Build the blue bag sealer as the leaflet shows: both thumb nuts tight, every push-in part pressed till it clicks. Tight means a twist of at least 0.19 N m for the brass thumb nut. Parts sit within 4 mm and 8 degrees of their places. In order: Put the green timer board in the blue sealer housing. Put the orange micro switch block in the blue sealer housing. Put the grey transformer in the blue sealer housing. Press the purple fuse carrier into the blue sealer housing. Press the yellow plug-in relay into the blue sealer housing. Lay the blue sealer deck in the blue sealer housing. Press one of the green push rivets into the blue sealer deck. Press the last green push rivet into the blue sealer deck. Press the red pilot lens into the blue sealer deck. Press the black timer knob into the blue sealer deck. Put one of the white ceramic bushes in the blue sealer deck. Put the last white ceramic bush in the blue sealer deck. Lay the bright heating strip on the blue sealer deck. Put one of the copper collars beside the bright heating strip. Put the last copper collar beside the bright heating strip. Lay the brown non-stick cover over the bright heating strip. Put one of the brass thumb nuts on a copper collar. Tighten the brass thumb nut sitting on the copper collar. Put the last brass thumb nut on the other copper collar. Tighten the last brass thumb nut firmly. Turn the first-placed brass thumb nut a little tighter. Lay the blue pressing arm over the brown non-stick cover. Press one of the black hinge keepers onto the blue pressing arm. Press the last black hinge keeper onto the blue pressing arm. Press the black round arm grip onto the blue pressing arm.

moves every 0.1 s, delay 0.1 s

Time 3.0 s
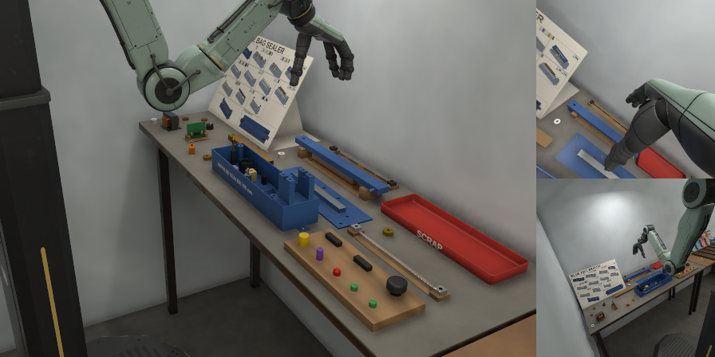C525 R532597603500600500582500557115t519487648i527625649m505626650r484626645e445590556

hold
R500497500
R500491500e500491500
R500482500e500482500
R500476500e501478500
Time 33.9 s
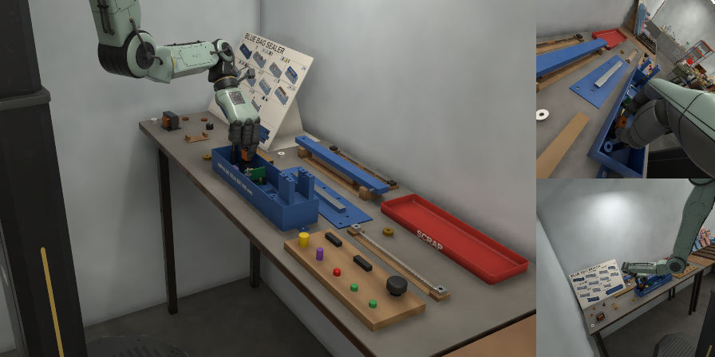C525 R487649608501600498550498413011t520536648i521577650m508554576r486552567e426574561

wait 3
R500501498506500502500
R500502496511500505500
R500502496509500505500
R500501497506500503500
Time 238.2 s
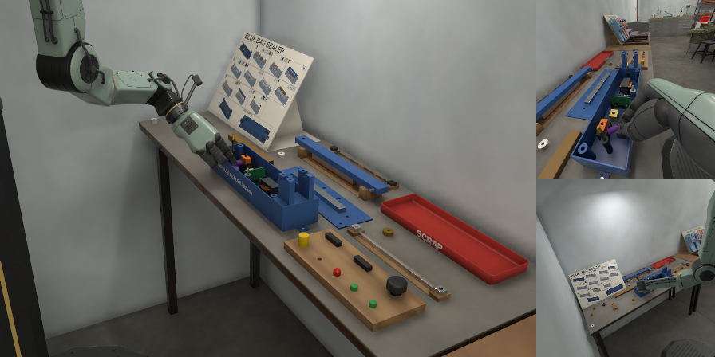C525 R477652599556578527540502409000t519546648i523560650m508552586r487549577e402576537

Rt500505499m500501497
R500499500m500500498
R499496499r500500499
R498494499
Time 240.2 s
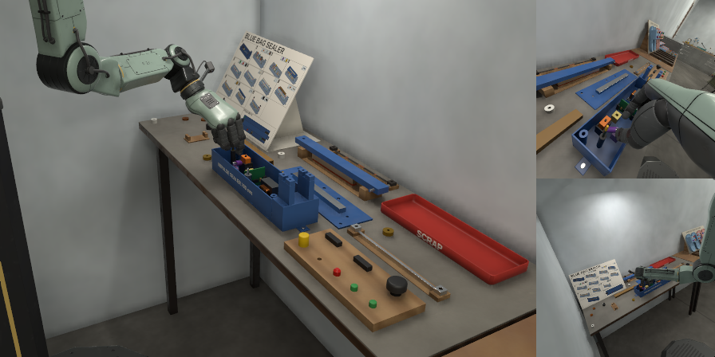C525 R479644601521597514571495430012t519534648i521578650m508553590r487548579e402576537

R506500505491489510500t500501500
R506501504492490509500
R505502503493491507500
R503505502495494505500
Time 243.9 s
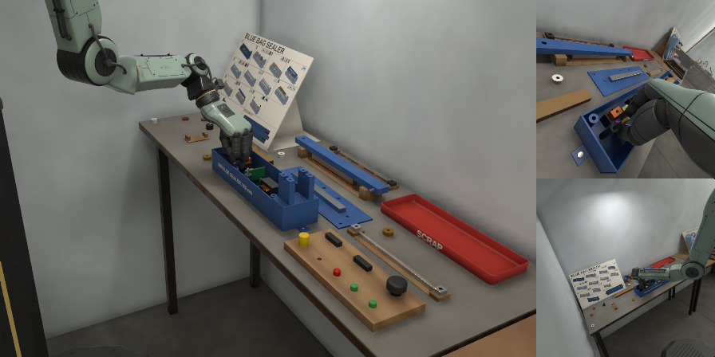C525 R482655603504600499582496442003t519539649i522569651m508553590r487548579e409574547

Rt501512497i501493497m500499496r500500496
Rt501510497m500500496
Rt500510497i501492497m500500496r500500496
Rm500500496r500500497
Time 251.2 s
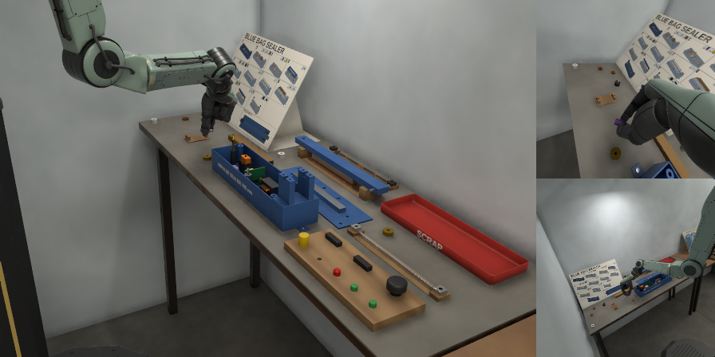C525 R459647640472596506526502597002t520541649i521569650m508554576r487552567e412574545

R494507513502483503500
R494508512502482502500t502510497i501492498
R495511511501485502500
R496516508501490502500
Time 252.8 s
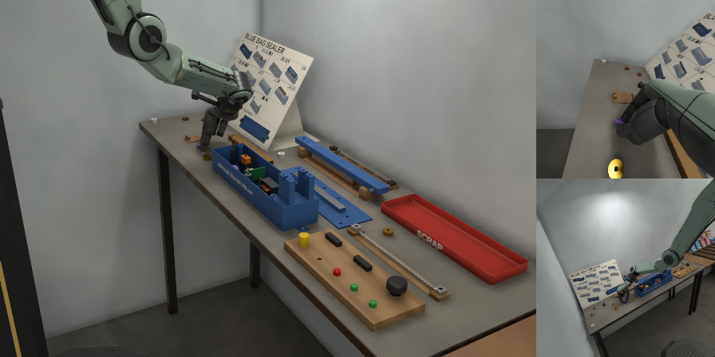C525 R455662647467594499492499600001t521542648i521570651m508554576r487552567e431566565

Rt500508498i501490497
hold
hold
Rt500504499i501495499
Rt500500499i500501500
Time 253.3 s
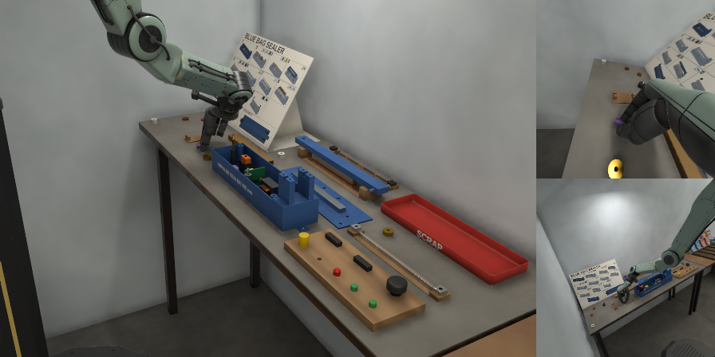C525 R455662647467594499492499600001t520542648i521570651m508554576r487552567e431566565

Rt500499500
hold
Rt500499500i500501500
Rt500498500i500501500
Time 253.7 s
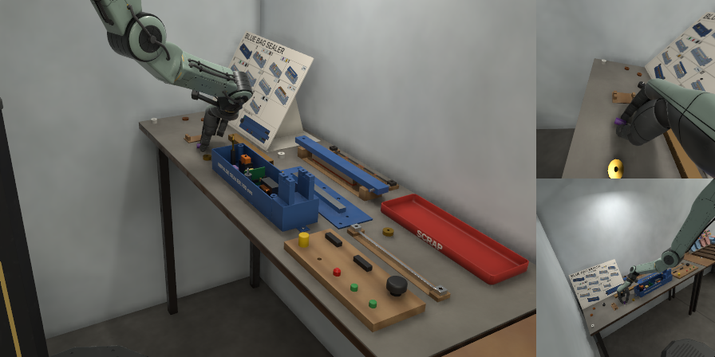C525 R455662647467594499492499600003t521541648i521572651m508554576r487552567e431566565

Rt500494500i499505499m500500501r500500501
Rt499489500i498510499m500501504r500498505
Rt499487501i498511499m500498508r500499506
Rt498487501i499505500m500498510r500499506
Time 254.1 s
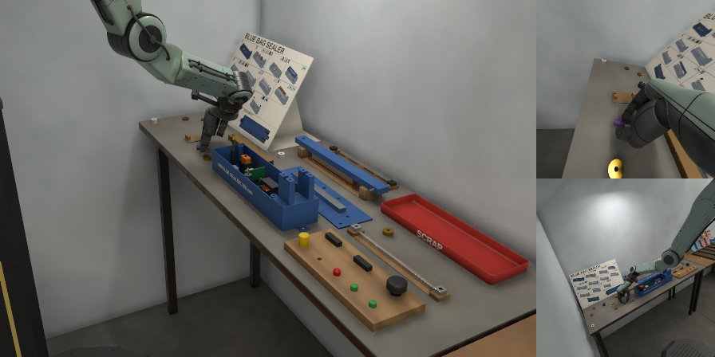C525 R455662647467594499492499600012t521536648i520579650m508555578r487551570e431566565

Rt498490501r500499506
Ri500498500m499500503r500498505
Rt498494501m499500503r500498505
hold
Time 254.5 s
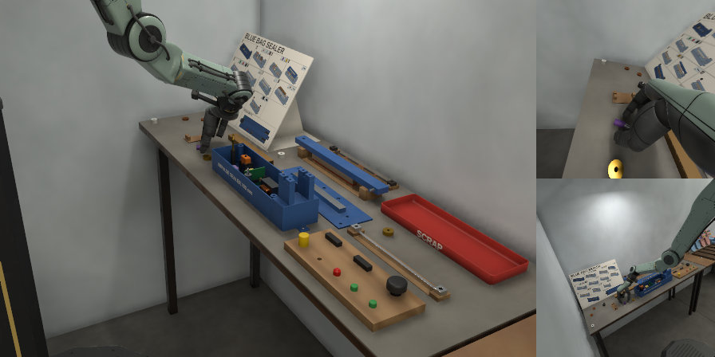C525 R455662647467594498492499600020t520528648i520582650m508552587r487549577e431566565

Rt498496501i500499500
Rt498497500
Rt498498500m500500501
hold
Rt498499501
hold
Rt498500501
hold
Rt498500500
Rt497501500
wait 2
Rt497501499
Rt497502499
R500499500
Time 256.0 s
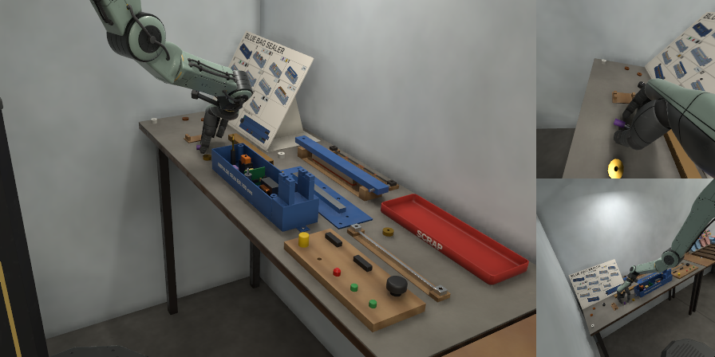C525 R455662647467594498492499600018t520529649i520581650m508552589r487548580e431566565

R500494500
R499490500500500498500t500501500
R497490500501499494500t502501500
R495492500501499490500
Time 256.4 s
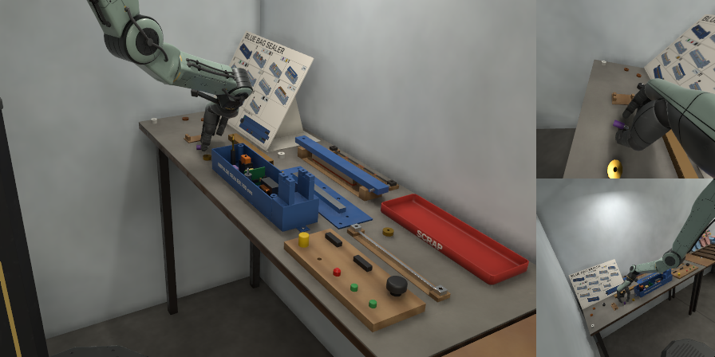C525 R455659647468595498492499600017t517531648i520581650m508552589r487548580e429567563

R494495499501498486500
R494497499502498483500
R493498499503498482500
R493498499502498481500
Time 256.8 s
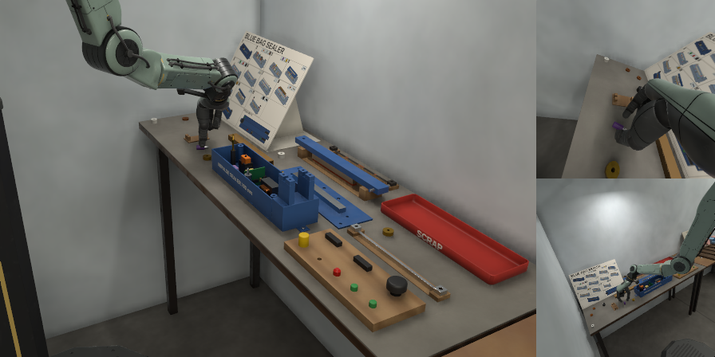C525 R454657647488599500489499599016t519531649i520581650m508552589r487548580e418572555

R493498499502499481500
R493499499502499482500
R493500499502498482500
R494500499502498483500
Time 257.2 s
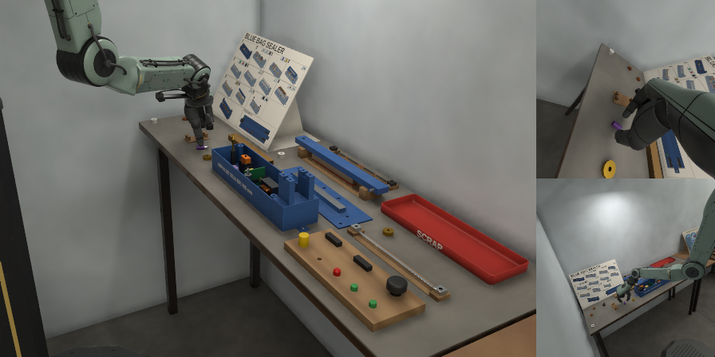C525 R452656646516599503487499599016t519531649i520581650m508552589r487548580e408575545

R495499499502498485500
R496499499502499488500
R497500499501499492500
R498500500501499496500
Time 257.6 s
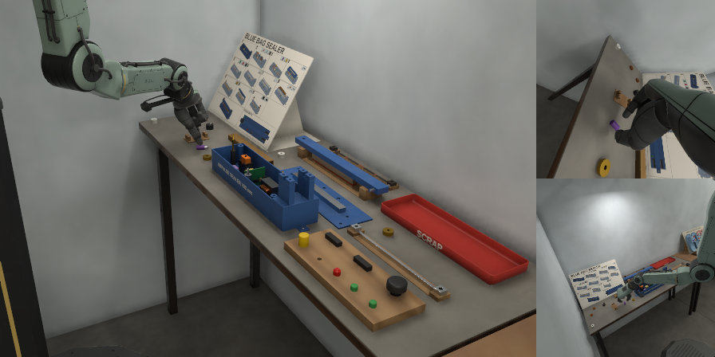C525 R451656646538592506484500599016t519531649i520581650m508552589r487548580e403576539

hold
hold
hold
hold
hold
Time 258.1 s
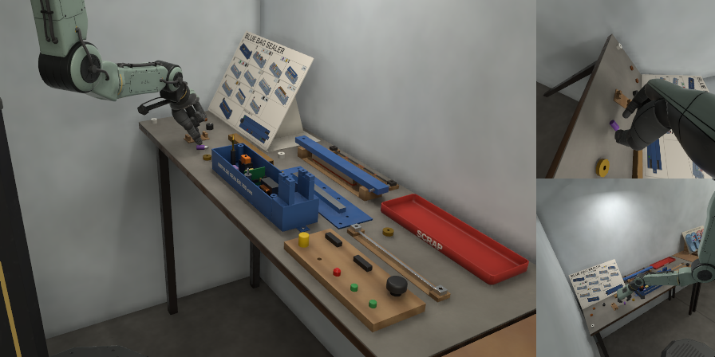C525 R451655646541591508483500599016t519531649i520581650m508552589r487548580e403576538

hold
R499501500501501494500
R498503500502502487500
R497503500502502486500
R497502500503501489500
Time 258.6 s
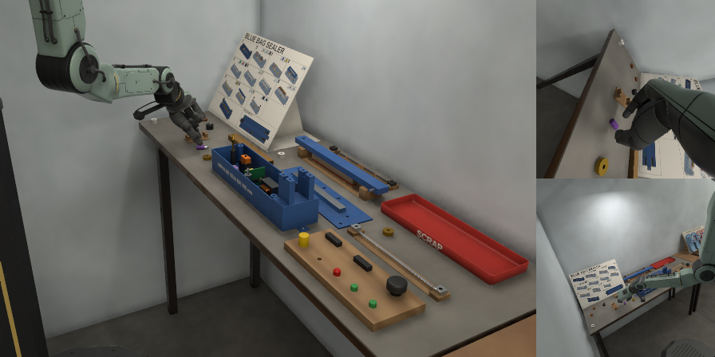C525 R451656646552585508485500599016t519531649i520581650m508552589r487548580e402576537

R498502500503501490500
R498503500502501490500
R498502500502501490500
R498502500502501490500
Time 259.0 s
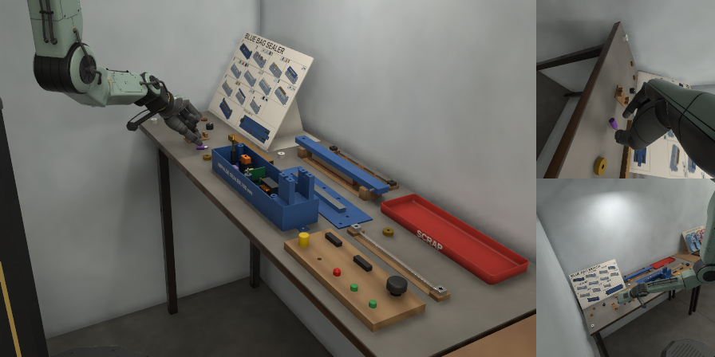C525 R450657646565575510487498599016t519531649i520581650m508552589r487548580e401576535

R498503500501501490500
R499503500501500490500
R499503500502500490500
R499503500502501489500
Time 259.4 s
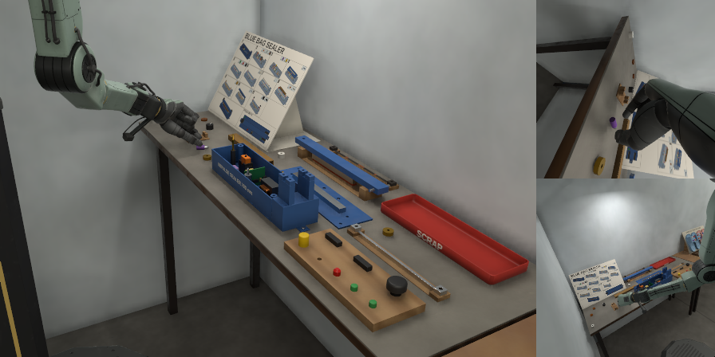C525 R450657646576564511487498599016t519531649i520581650m508552589r487548580e401576536

R499504500501501488500
R499505500501500487500
R499505500502500487500
R498504500502500487500
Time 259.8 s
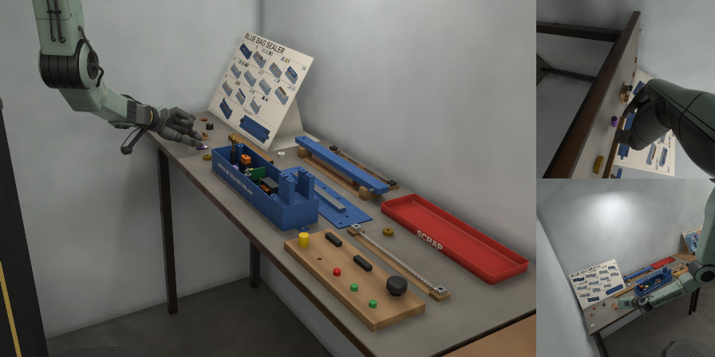C525 R450659646586549512488498599016t519531649i520581650m508552589r487548580e401576540

R499503501501500490500
R499502500501500493500
R500501500
R500501500500500499500
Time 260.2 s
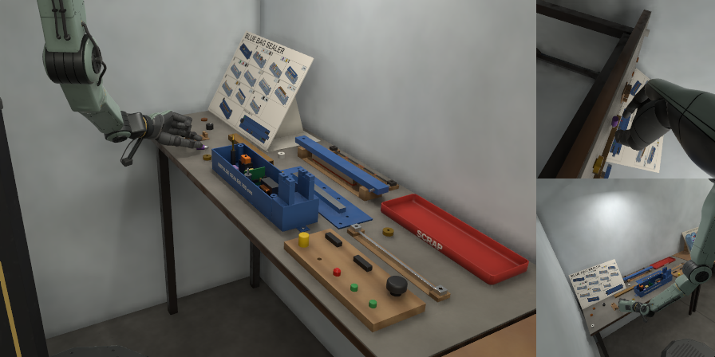C525 R450659647592536513487497599016t519531649i520581650m508552589r487548580e401575547

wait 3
R500500500
hold
hold
R500502500
R500504500
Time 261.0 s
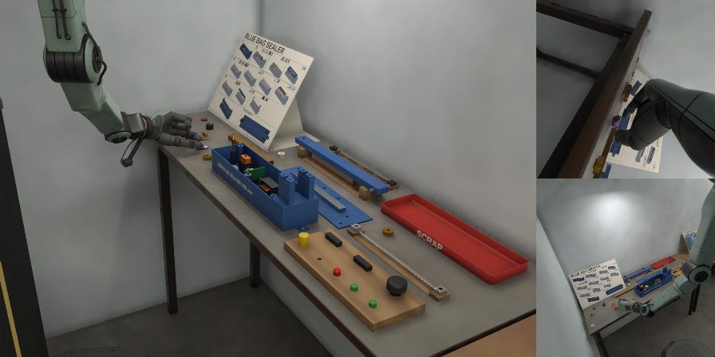C525 R450659647592536513487497599016t519531649i520581650m508552589r487548580e401575548

R500505500
R499505500
R499505500
R500505501
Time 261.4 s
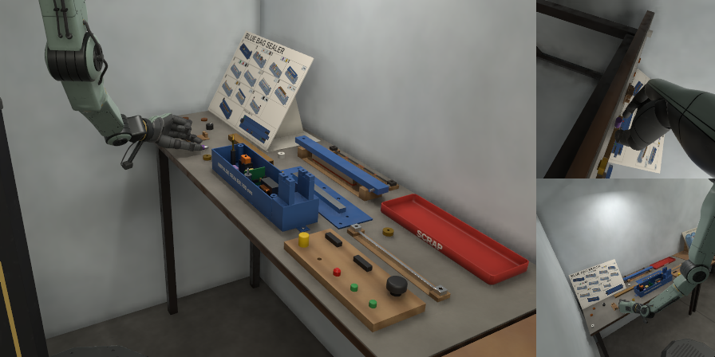C525 R450661647592536513487497599016t519531649i520581650m508552589r487548580e401574551

R500505500
R500505499
hold
hold
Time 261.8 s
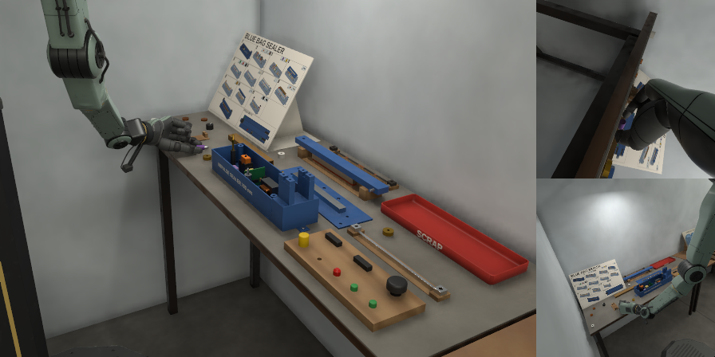C525 R449664647592536513487497599016t519532648i520581650m508552589r487548580e401574554

Rt501503500i500497500
Rt502505499i501495499m500500497r500500497
Rt501504499i500496499m500500496r500500496
hold
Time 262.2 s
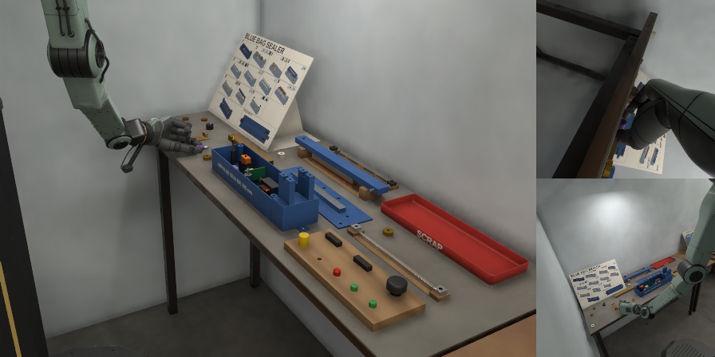C525 R449664647592536513487497599012t519534648i521578650m508552588r487548578e401574554

Rt501503500i500497500m500500497r500500497
Rt501505499i500496499m500500496r500500497
Ri501495499r500500497
Rt502506499i501494499m500500496r500501497
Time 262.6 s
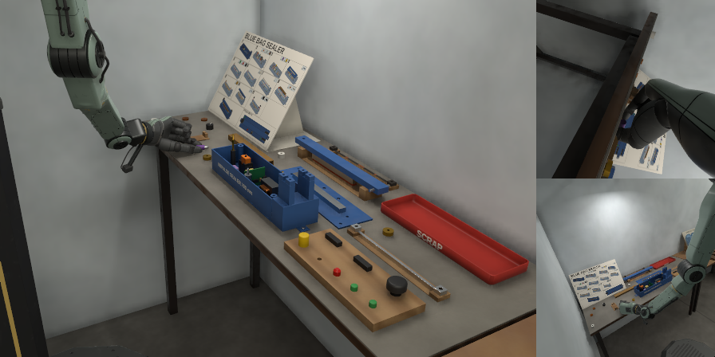C525 R449664647592536513487497599007t519538647i521575649m508552583r487549574e401574554

Rt502506499i501494499m500500496r500501497
Rt501506499i501494499r500501497
Rt501506499i501494498m500501497r500501497
Rt501506499i501494498m500501497
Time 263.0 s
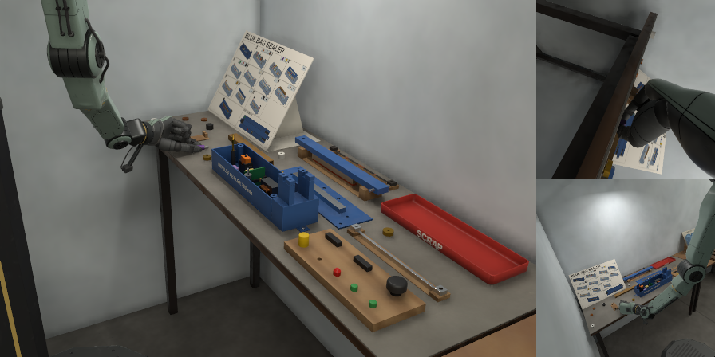C525 R449664647592536513487497599001t519542647i522571649m508552579r487550570e401574554

Rt501506499i501493498r500501498
Rm500501498r500501498
hold
Rt501507498i501493498r500501499
hold
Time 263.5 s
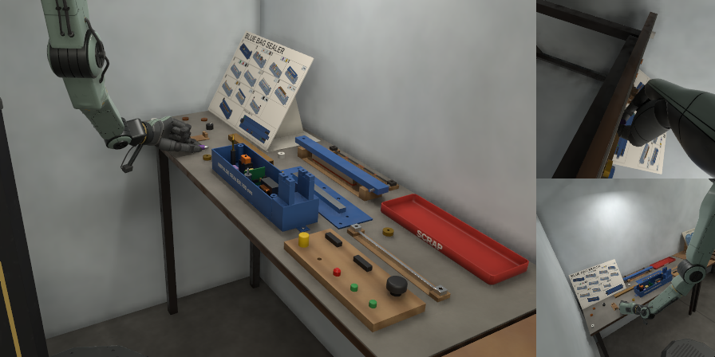C525 R449664647592536513487497599001t519542647i521571649m508554576r487551567e401574554

hold
hold
hold
R500499500
R500497500
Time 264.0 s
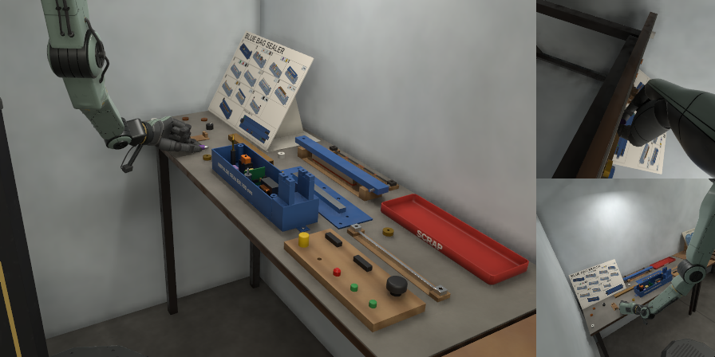C525 R449664647592536513487497599001t519543647i521571649m508554575r487552567e401574554

R500494500t502505499i501494499
R500491500t501501500i500498500
R501489500t501500500i500499500m500500502r500499502
R501487500m500499503r500499503
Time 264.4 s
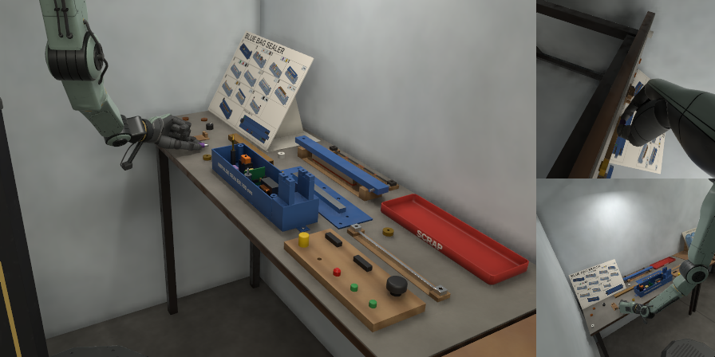C525 R449661647592536513487497599001t520542647i522571649m508554575r487552567e401574550

R500488500t500502500i500497500
R500490500t500504499i500496499
R500493500t500503499i500497499
R500496500t500503499m500500501
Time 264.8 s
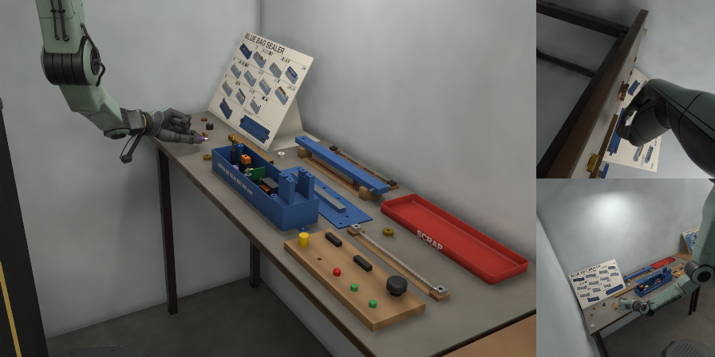C525 R450656647592536513487497599002t520541648i521571650m508553578r487551570e401575545

R500498501500500499500i500497499r500500501
R500499500m500500501
hold
R500500500
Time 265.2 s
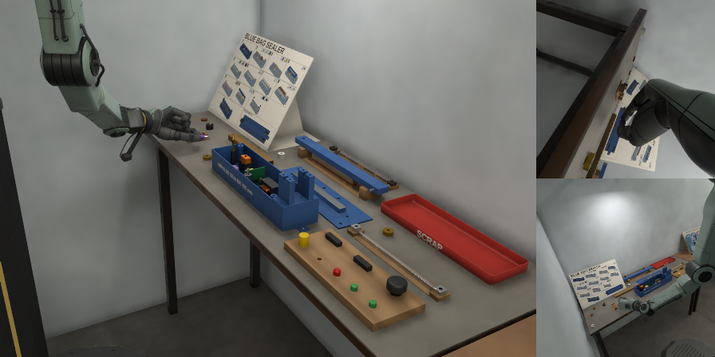C525 R450655647593536513487497599001t519542648i521571649m508553579r487551570e401575544

hold
hold
R500488500
R500476499500500501500
R503474496500501504500t500504499
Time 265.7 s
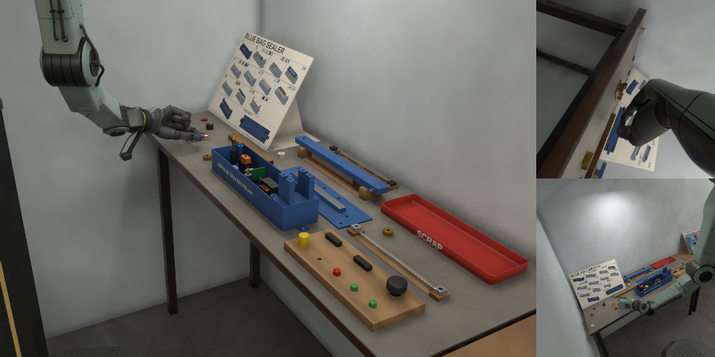C525 R450653647593535513487497599001t519542648i521571649m508553579r487551571e401575542

R506476492500501507500t501505499i501495499r500500499
R508482489500501510500t501506499i501494499m500501499r500500498
R510487487499502513500t501507499i501492498m500501498
R510490487499502513500t501508498i501491497m500501497r500501498
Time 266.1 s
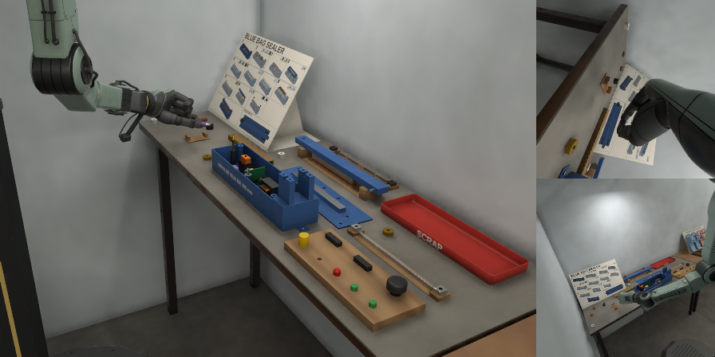C525 R452643643588545511489496599001t520542648i522571650m508553579r487551570e400576530

R509491488500502512500t501509497
R509492488500502511500t501510497i502490497
R510492489500502511500
R509492489500502511500
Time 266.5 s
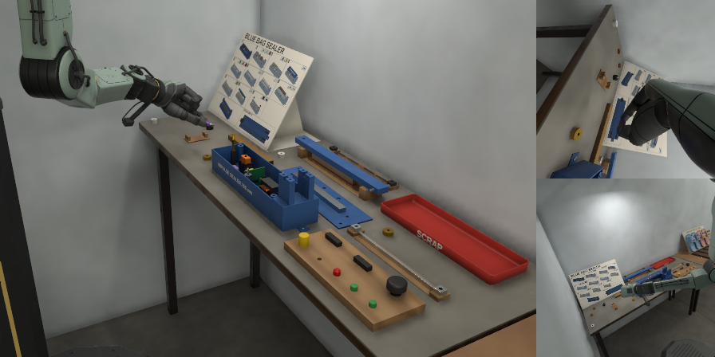C525 R455640638578562508493496600000t519543648i521570649m508554576r487552568e398575523

R509492489499502511500
R509492488499502512500
R510492487499502513500
R511491487499502513500
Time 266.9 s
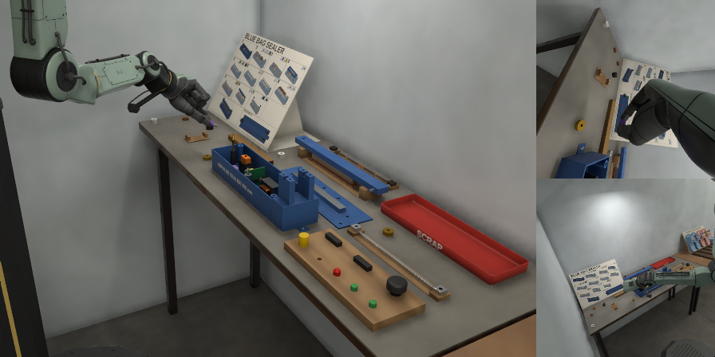C525 R459637633566575506496496600000t519543648i522570650m508554576r487552568e396575521

R512491487500502514500
R513490484499502516500
R515489483499503518500
R515488483499503518500
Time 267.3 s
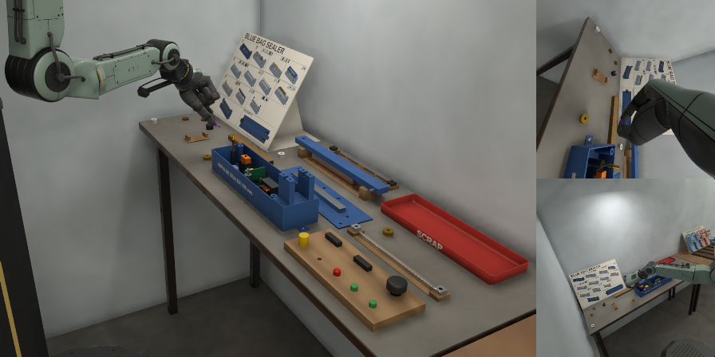C525 R464633626548588503500496600000t519543648i522570650m508554576r487552568e393575522

R515489482499503518500
R516490482499503519500
R516491482499503519500
R516493481499503519500
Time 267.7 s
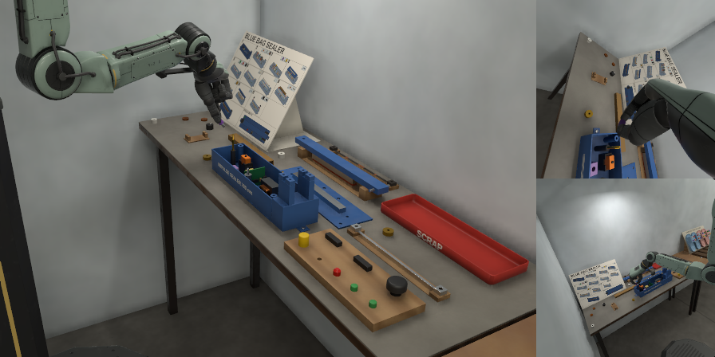C525 R469629618522598502504497600000t519543648i522570650m508554576r487552568e396576529

R516496481499502519500
R516499481499503519500
R516503481500503519500
R516507481500503519500
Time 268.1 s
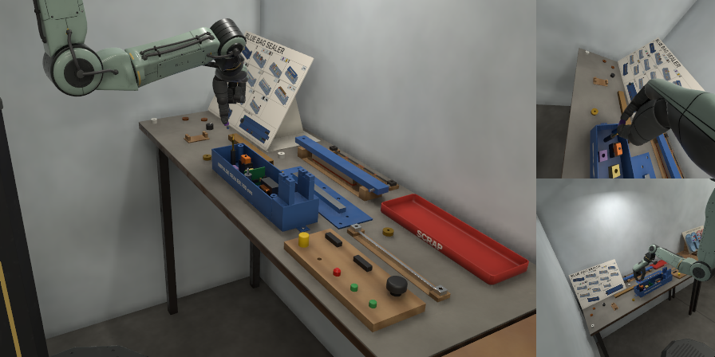C525 R475627610494600502508499600000t519543648i522570650m508554576r487552568e406576536

R515512482500503517500
R513518485500502514500
R509523490500502510500
R504527495500501505500
